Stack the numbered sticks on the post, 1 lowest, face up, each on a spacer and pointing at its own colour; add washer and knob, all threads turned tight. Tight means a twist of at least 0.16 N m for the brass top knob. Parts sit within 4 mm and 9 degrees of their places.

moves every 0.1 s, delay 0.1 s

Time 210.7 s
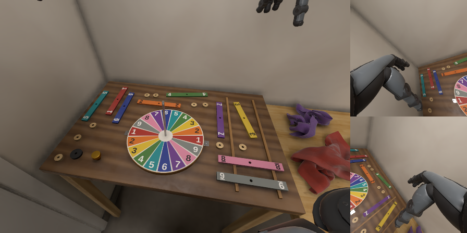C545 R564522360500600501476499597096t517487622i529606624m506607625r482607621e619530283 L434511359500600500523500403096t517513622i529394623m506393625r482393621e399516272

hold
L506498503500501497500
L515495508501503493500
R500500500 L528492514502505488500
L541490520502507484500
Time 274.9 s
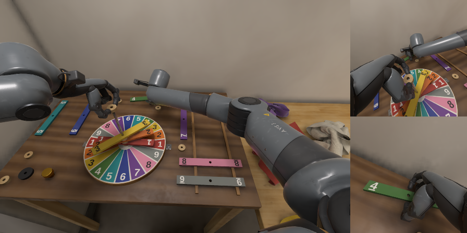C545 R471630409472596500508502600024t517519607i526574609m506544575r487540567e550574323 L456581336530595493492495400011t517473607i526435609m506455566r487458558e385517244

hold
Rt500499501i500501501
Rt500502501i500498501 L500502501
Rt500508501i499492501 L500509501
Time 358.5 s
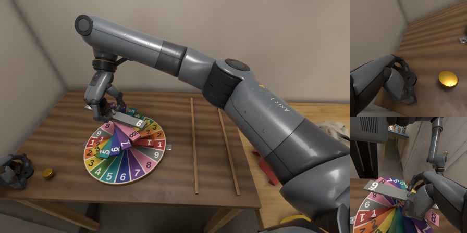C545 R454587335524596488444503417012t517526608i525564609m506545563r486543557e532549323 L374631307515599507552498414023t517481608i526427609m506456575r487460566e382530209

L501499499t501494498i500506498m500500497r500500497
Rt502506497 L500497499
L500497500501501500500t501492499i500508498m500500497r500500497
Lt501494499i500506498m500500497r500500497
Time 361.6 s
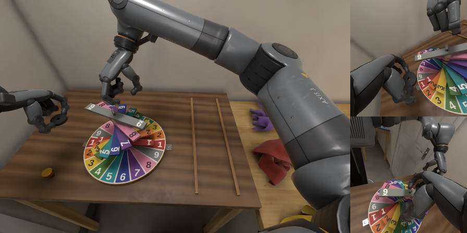C545 R472573340514598484418503443024t517519607i526574609m506544575r487541566e562542327 L423581329517599498498498400022t517480608i526428609m506456566r487459559e380526221

R560503497501521501500 L542488519500512499500e500496539
R560506498502520501500 L541491519500512500500
R561508498502520501500 L540494517500510500500
R560510498501520500500 L533497514500508500500
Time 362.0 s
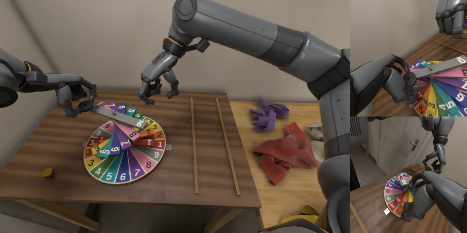C545 R495575340508598484405503468024t517519607i526574609m506544575r487541566e587542319 L439577336516598495482498402022t517480608i526428609m506456566r487459559e380525234

R559511498501520500500 L524498511501506500500
R557511498502519500500 L513499506501504499500
R556511498502518499500 L504500502
R546509498502515499500
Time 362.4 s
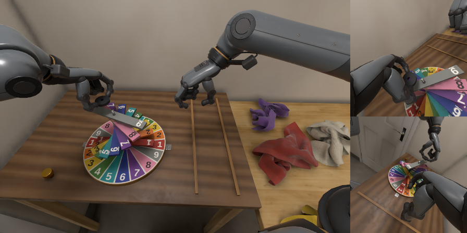C545 R523580340502599486400502501024t517519607i526574609m506544575r487541566e615536293 L448576341517598494474498403022t517480608i526428609m506456566r487459559e382525245

R533506499501511500500
R519503500500507500500
hold
R501500501500500499500
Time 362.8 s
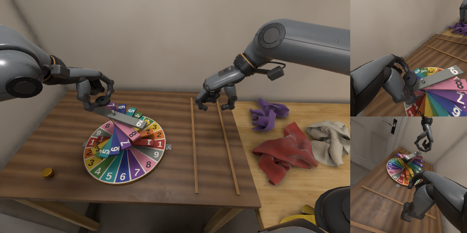C545 R533582340500599487401502512024t517519607i526574609m506544575r487541566e619531283 L448576341517598494474499403022t517480608i526428609m506456566r487459559e382525245

hold
R500500500
hold
L503500498
L509502495499500500500
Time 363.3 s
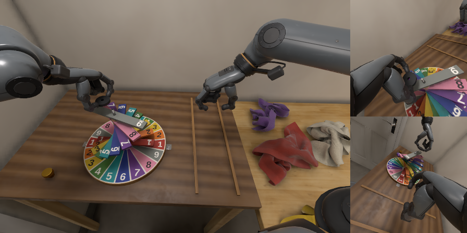C545 R533582340501599487401503512024t517519607i526574609m506544575r487541566e619531283 L448576340517598494474499403022t517480608i526428609m506456566r487459559e382525245

L514503492
L516503490499500500500
L514504491
L507505495
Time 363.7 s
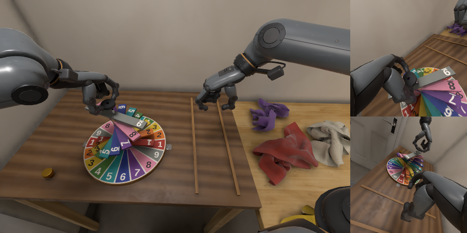C545 R533582340501599487401503512024t517519607i526574609m506544575r487541566e619531283 L453577337517598493474497403022t517480608i526428609m506456566r487459559e382525246

L502507499
L500506500
L500504500
L500502500
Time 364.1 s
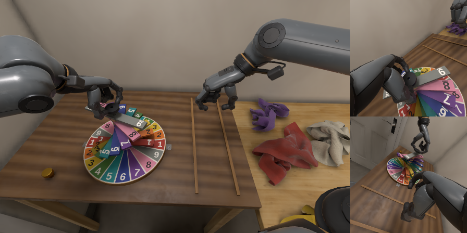C545 R533582340501599487401503512024t517519607i526574609m506544575r487541566e619531283 L455580336517598493474497403022t517480608i526428609m506456566r487459559e382526246

hold
hold
L500504500
L500509499
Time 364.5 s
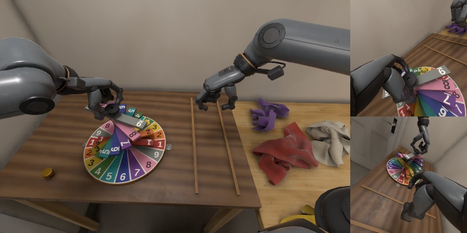C545 R533582340501599487401503512024t517519607i526574609m506544575r487541566e619531283 L455581336517598493474497403022t517480608i526428609m506456566r487459559e382526247

L500512499e500501501
L501511499e501500502
L501506499
Lt500497499i500505498
